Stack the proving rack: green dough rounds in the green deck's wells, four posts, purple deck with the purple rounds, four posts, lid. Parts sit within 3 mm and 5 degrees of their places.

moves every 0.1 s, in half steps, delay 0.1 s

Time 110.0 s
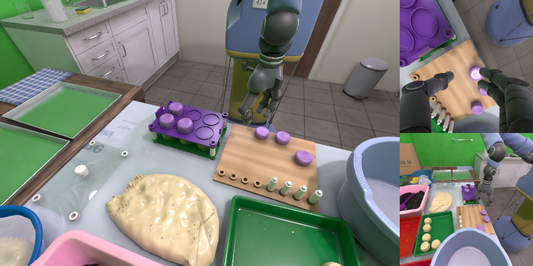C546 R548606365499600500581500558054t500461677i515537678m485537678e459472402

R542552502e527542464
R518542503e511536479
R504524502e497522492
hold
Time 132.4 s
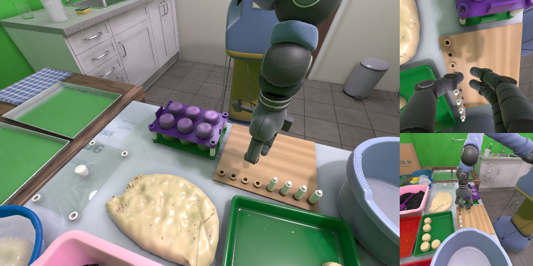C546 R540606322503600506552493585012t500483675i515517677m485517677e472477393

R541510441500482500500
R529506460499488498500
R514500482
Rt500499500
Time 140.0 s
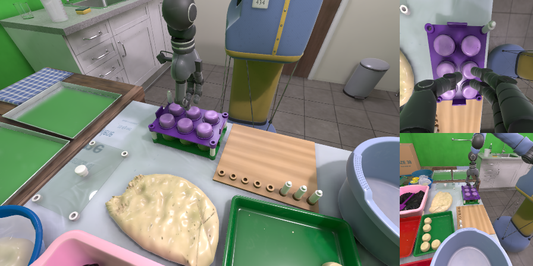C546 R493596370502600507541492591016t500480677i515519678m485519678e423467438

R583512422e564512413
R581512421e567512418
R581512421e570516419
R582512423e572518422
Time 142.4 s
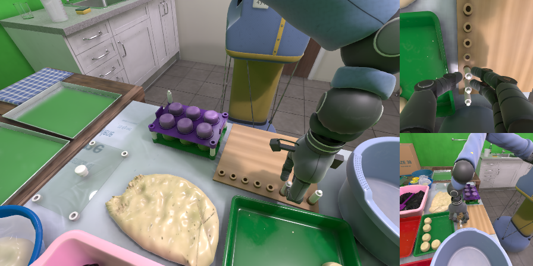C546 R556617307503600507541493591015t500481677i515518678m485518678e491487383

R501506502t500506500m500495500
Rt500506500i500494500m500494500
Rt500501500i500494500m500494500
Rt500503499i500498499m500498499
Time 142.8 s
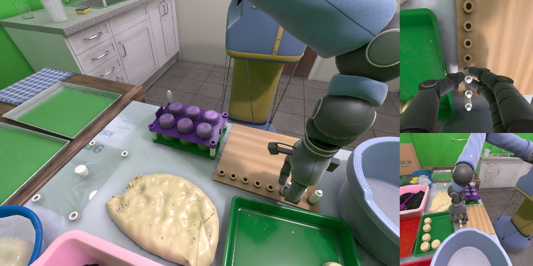C546 R556618307503600506541493591005t500486678i515512679m485514679e490488382

Rt500505497i500497498m500497498
R503496501t500506497i500499498
R501480502i500498499
R498462504i500497499e500478507
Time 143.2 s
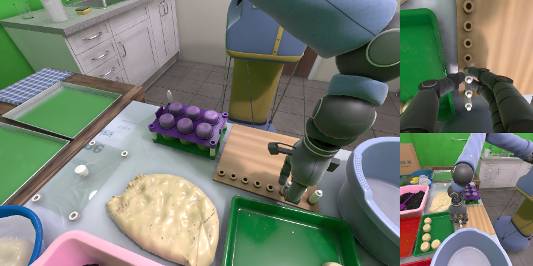C546 R556617307503600506541493591004t500487677i515513678m485514678e490488382

R477454517e480466517
R454456529
R428466540
R412476548
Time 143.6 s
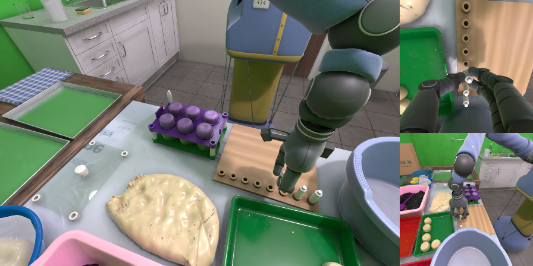C546 R547608312503600506541494591004t500487676i515513678m485514678e481480388

R405482555
R405482555
R406482554e420480550
R406484554e424480552
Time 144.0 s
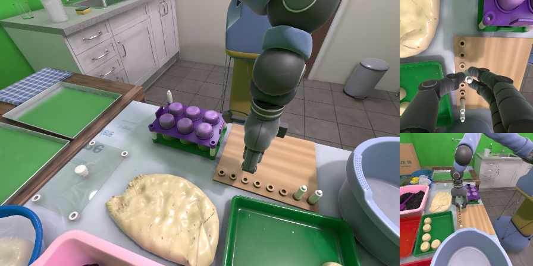C546 R526605323503600506541493591004t500487676i515513678m485514678e461475399

R405482555e423484555
R402484554e423488558
R404484553e427490560
R406482554e430490562
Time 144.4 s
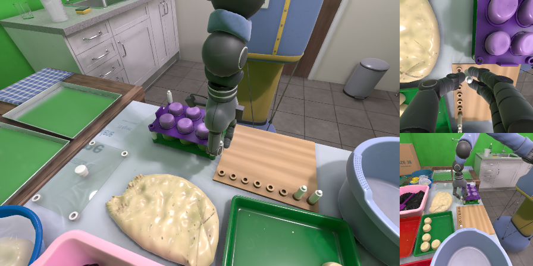C546 R506602334503600506541493591004t500487676i515513678m485514678e445471412

R405482555e433490566
R404480553e435492566
R406484554e435502566
R405482555e424524571
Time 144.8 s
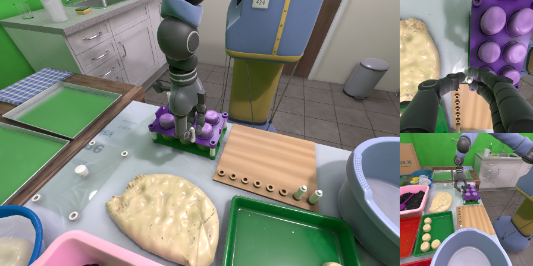C546 R485599345503600506541493591004t500487676i515513678m485514678e430469427

R405484552e427526572
R405484552
R410484552
R415482548t500503499m500496498
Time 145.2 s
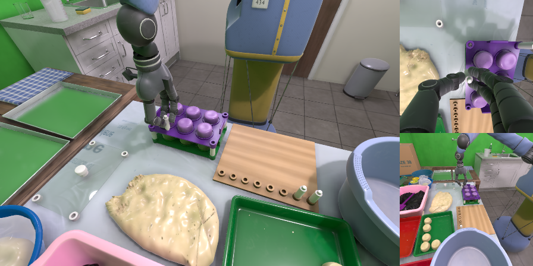C546 R465596356503600506541493591004t500487676i515513678m485514678e416473443

R433486540
R455490526
R480494513e494498513
hold
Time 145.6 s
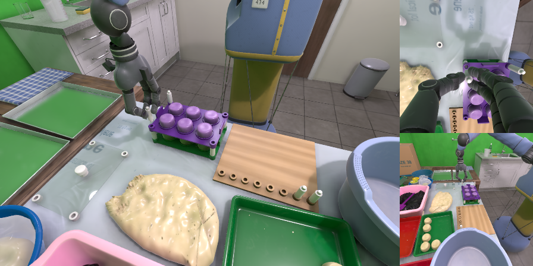C546 R454595362503600506541493591004t500486677i515512678m485514678e411473452

hold
R503512501497500502500
R501526502495500503500
R499530503495500503500
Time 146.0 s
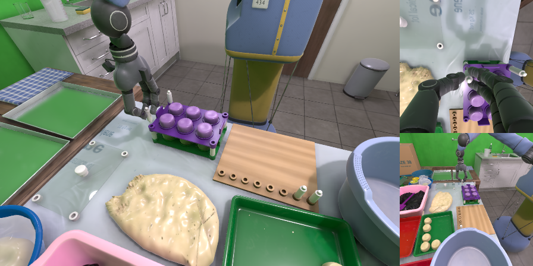C546 R454596362502600505541494591004t500486677i515512678m485514678e411473452

R501520502
R503512501
R503508501
R503504501
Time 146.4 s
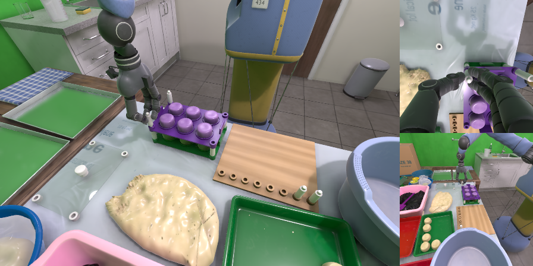C546 R454601361501600504541496591004t500486677i515512678m485514678e409476451

hold
hold
Rt500503499i500498499m500497499
R504494502t500501500i500499500m500499500
Rt500499500i500501500m500501500
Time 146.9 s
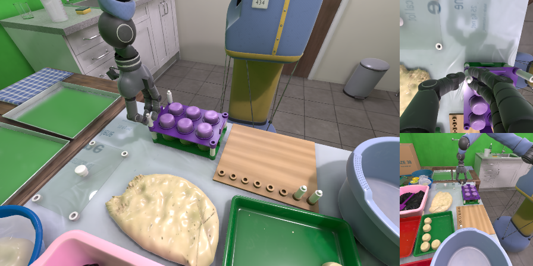C546 R454602362501600503541496591005t500486677i515512678m485514678e409476451

Rt500498500i500502500m500502500
R501498502t500497500i500504500m500504500
Rt500495500i500505500m500505500
hold
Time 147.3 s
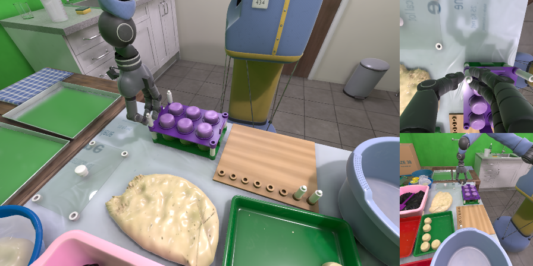C546 R454602362501600503541496591012t500483677i515516678m485518678e409476451

R503496501i500503500m500501500
R503494501
R503478501
R504464500
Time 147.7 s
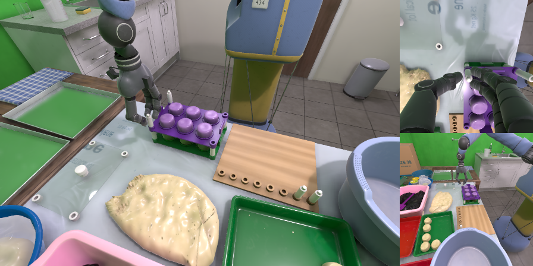C546 R454601362501600504541496591016t500480677i515518678m485519678e409476451

R517460494e510480496
R534470486e518484479
R562484471e531488455
R584500457e542498431
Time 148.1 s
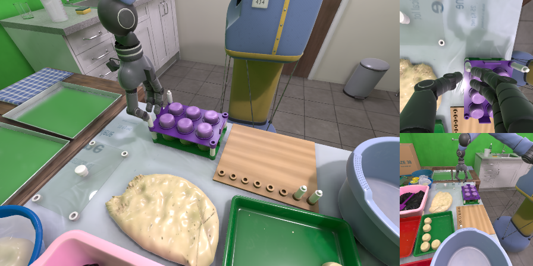C546 R458595359501600503541496591016t500480677i515519678m485519678e411472451

R599506447e552498421
R600508449
R604508452502500499500
R601508451
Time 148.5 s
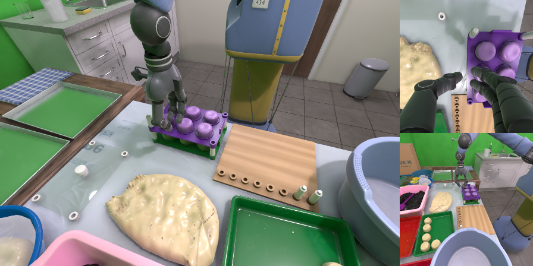C546 R481597348501600504541496591016t500480677i515519678m485519678e425471431

R602510448e563510423
R602510448e566508428
R603508450499500498500e569512429
R603508450e570516431
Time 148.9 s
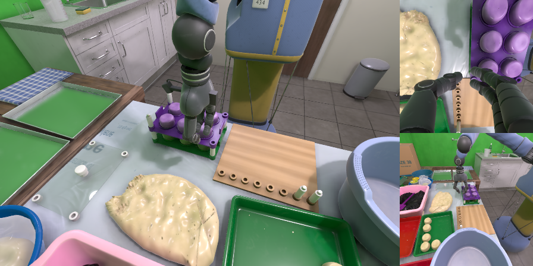C546 R499599338501600505541495591016t500480677i515519678m485519678e436472419

R601508451e573520431
R602510448e576520433
R602508448500500500500e583520436
R600508449e585522440
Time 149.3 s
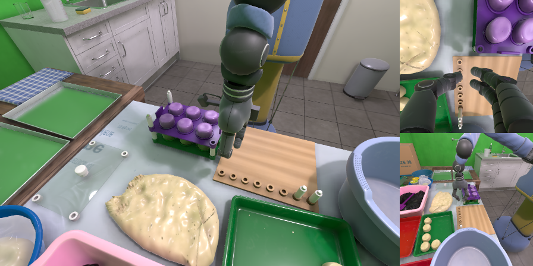C546 R523602325502600506541494591016t500480677i515519678m485519678e457476401

R600508449499500498500e584524443
R601510451e588524445
R601510451499500498500
R603510450500500500500
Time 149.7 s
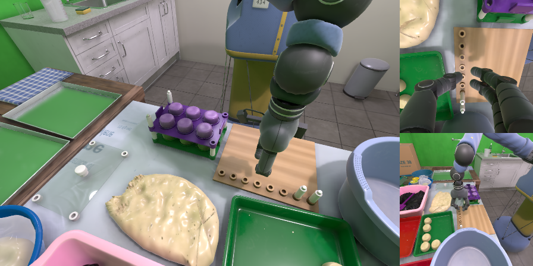C546 R544604315502600506541493591016t500480677i515519678m485519678e476480390

R599510450
R594512453
R569512467
R544514480499500498500
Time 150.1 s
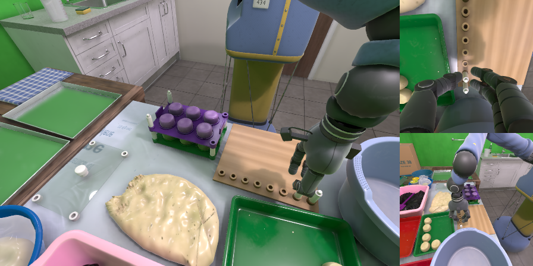C546 R562607305502600507541493591016t500480677i515519678m485519678e495485382

R520510490
R508502497
hold
hold
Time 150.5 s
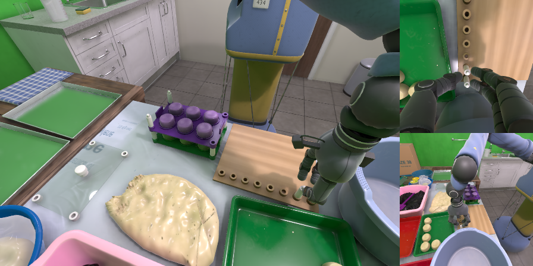C546 R565609304503600507541493591016t500480677i515519678m485519678e497487381

R502518503e508510495
R503538501e506526491
R503546501e505534490
R501536502t500505500i500495500m500496500
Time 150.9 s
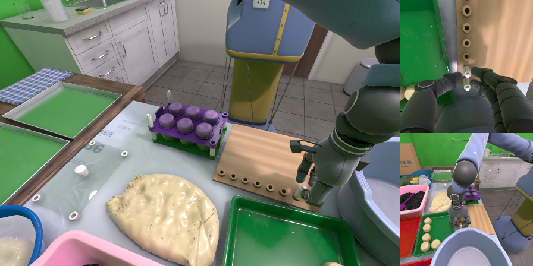C546 R565614304503600507541493591016t500480677i515519678m485519678e498488380

R501520502t500506500i500494500m500495500
R501506502t500506500m500495500
R501500502t500506500i500494500m500495500
Rt500501500i500499500m500495500
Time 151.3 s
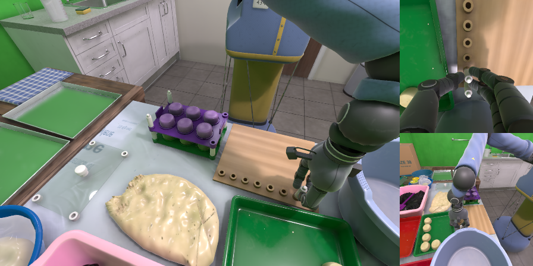C546 R565618304503600507541493591006t500486677i515514679m485514678e498492380

Rt500503498i500497498m500498499
Rt500505497i500496497m500497498
Ri500497498m500498498
Rt500504499
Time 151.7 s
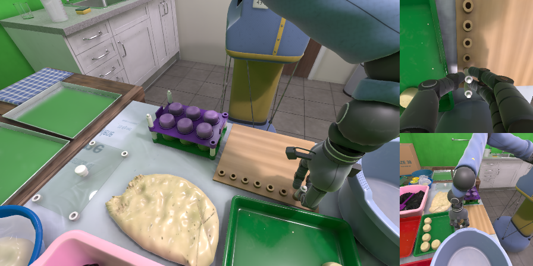C546 R565618304503600507541493591005t500486677i515513678m485514678e497492380

R502488503
R502470503
R492460517
R478460540500498500500
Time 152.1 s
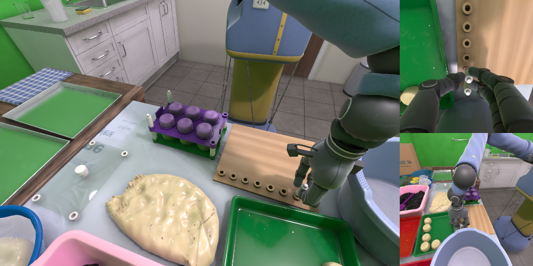C546 R564614305503600506541493591005t500486677i515513678m485514678e496489381

R461466567500496500500
R448470587500494500500
R442474595500494500500t500504498e409466543
R441474598502492499500
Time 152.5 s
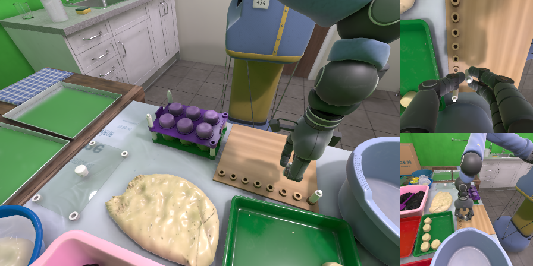C546 R555608319502600506538494592005t500486677i515513678m485514678e483483386

R443474597503492501500i500497499m500497499
R441476598503492501500
R441476598503492501500
R441474598503492501500e423474558
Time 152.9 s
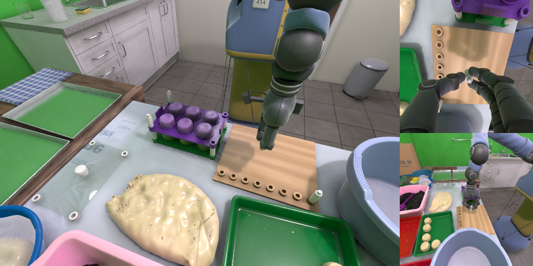C546 R541603341502600505533494594005t500487677i515513678m485514678e459475400

R441476598503492501500
R441474598503492501500
R441476598503492501500
R443476594503492501500e429484568
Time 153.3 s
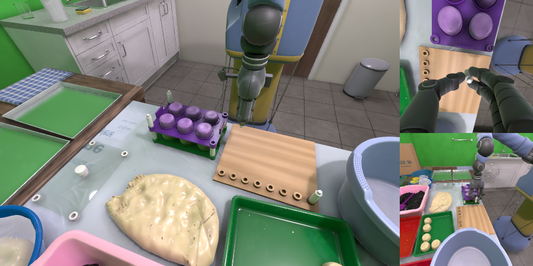C546 R530599359502600506528494596005t500487677i515513678m485514678e447471410

R451480580e443486559
R464482560
R480490536503498501500
R493494516
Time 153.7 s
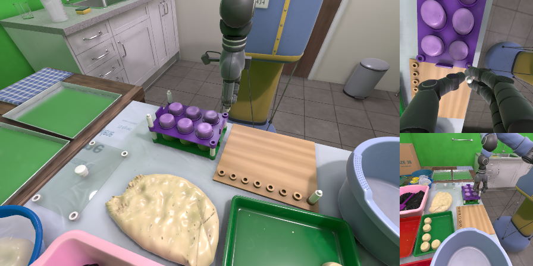C546 R521595374502600506525494597005t500487677i515513678m485514678e435468423

hold
R503498501501500502500
hold
R501506502
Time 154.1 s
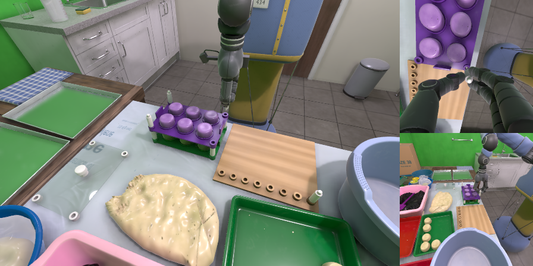C546 R520595374502600507524493597005t500487677i515513678m485514678e434468424

R503520501
R503528501
R503526501498500501500
R502518503
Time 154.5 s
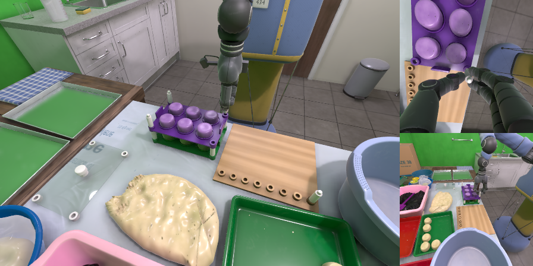C546 R520600374501600507524493597005t500487677i515513678m485514678e434471422

R502512503
R503506501
hold
hold
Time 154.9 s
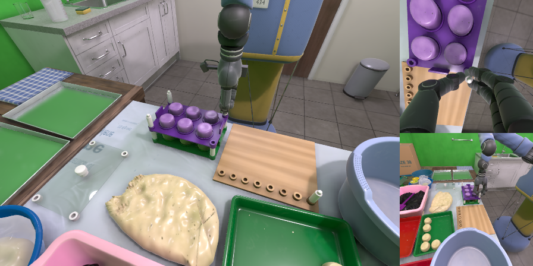C546 R520602374501600506524494597005t500487677i515513678m485514678e434473421

hold
R501496502t500502499i500498499m500498499
Rt500501500i500499500m500499500
Rt500498500i500502500m500502500
Rt500497500i500503500m500503500
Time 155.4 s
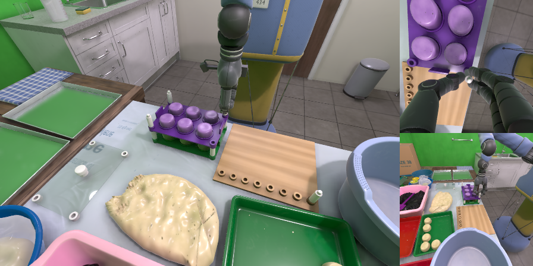C546 R520602375501600506524494597006t500486677i515514678m485514678e433473421

Rt500496500i500504500m500505500
Ri500504500
Rt500497500m500502500
R503494501
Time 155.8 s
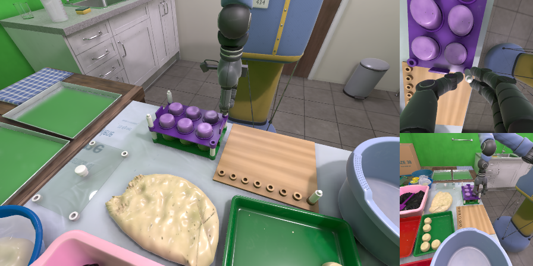C546 R520602375501600506524494597014t500482677i515518678m485519678e433473421

R503476501e499486510
R504460500t500499500e500476514
R513450490e508474509
R524456474500498500500e521480492
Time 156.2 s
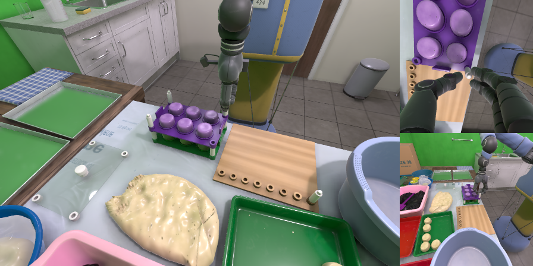C546 R521595374501600506524494597016t500480677i515519678m485519678e435468423

R543474445e544488465
R560496422500496500500
R569512410500494500500
R568518408500494500500
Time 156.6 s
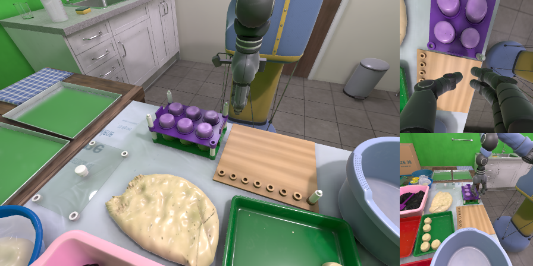C546 R530593361501600506522493597016t500480677i515519678m485519678e443466416

R568520408500494500500e583520429
R569520410498492501500e586518434
R569520410497492499500e587522439
R569522410497492499500
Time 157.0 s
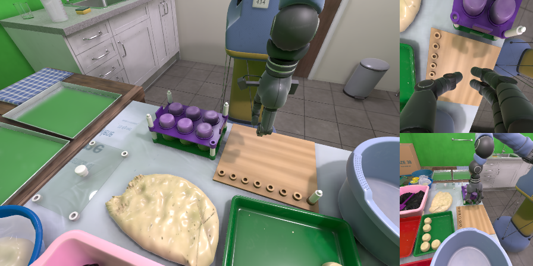C546 R543598342501600508517492598016t500480677i515519678m485519678e461470402

R569522407497492499500
R570522409497492499500
R568520408497494499500
R567522411498494501500
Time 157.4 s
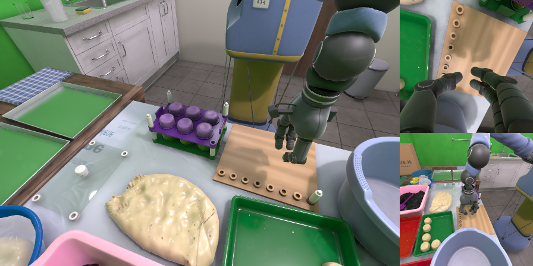C546 R557602323501600508512492599016t500480677i515519678m485519678e480475390

R565522412498494501500e611534459
R565520415e608536466
R550514433496496500500
R535510454
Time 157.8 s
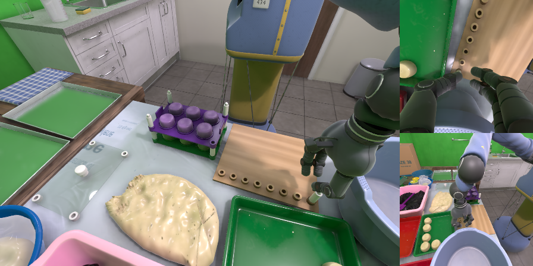C546 R571607305500600508508492599016t500480677i515519678m485519678e503482382

R517502478
hold
hold
hold
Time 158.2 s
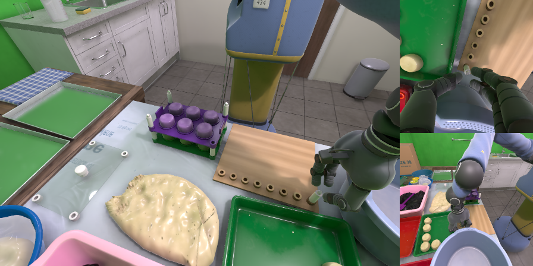C546 R574608300500600507507493599016t500480677i515519678m485519678e511485380

hold
hold
R501520502
R501540502
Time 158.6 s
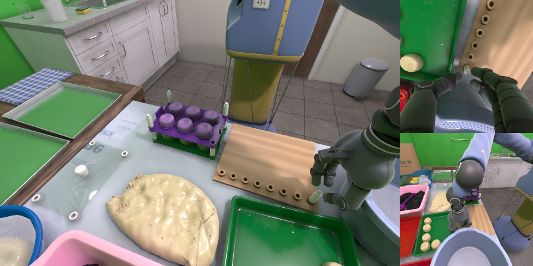C546 R574608300500600506507494600016t500480677i515519678m485519678e510485380

R501546502
R503534501500500500500t500505500i500496500m500496500
R501520502t500506500i500495500m500495500
R501508502i500495500
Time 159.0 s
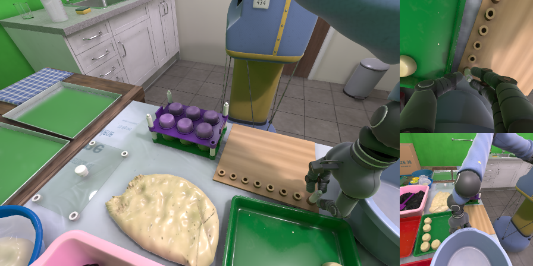C546 R574617300500600507507493599013t500482677i515517678m485517678e511490378

Rt500506500i500495500m500495500
Rt500501500i500495500m500499500
Ri500495500
Ri500494499m500500499
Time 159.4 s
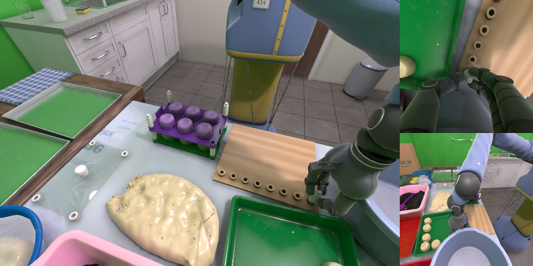C546 R573618300500600507507493599006t500485677i515512679m485514678e510491378

Rt500504498i500498499m500498499
Rt500507498i500498499m500496499
Rt500506498
Rm500497499
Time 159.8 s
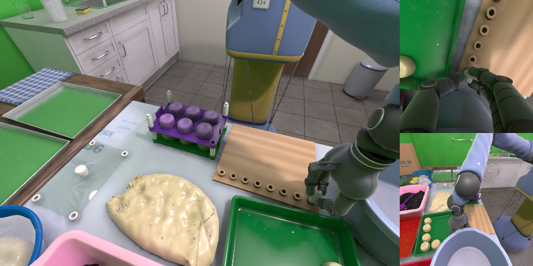C546 R573618300500600507507493599004t500487677i515512679m485514678e510491378

Ri500497498
hold
hold
R502480503
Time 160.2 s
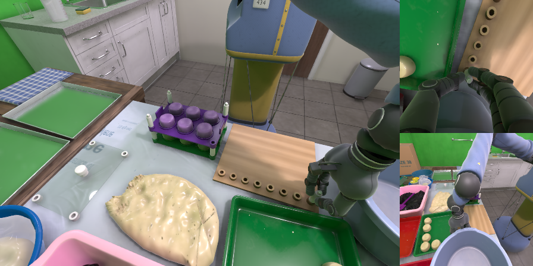C546 R573618300500600507507493599004t500487677i515512678m485514678e510491378

R499464506
R479458515
R455464530
R429468544e423466524
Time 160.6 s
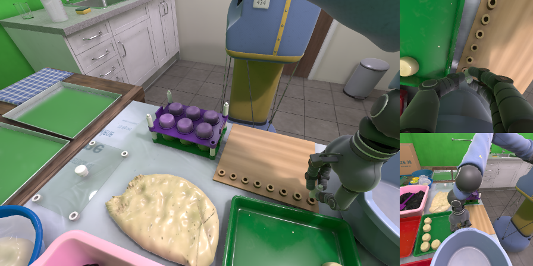C546 R569611303500600506507494600004t500487677i515512678m485514678e504486380

R415472553
R409474559
R409474559m500496499
R411474558i500496499
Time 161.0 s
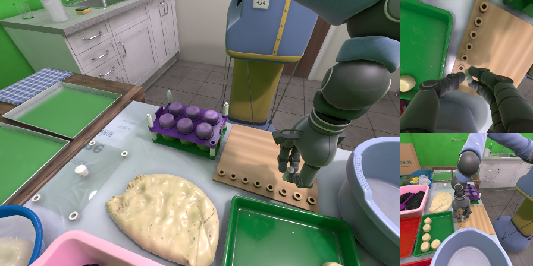C546 R553606313500600506507494600004t500487677i515512678m485514678e489479386

R411474558t500505498e414474544
R411474558e419470548
R410474556
R410474556
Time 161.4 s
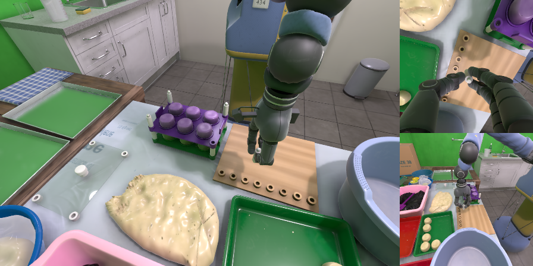C546 R531601326501600506507494600004t500487677i515512678m485514678e464471399

R412476555
R413474557
R418476554e433484556
R438480541e452486544
